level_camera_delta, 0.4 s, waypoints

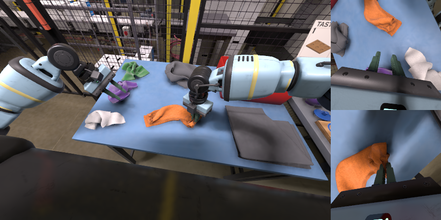R 140 445 268, 12 98 -13, 68 -17 -71, 6. L -200 357 343, 50 86 8, -65 44 -62, 31. Base. Head 8 54. Camera 499, 0 81 58, 100 0 0

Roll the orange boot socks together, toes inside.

R518500496500500500501 L500500499 B501518500 E499500
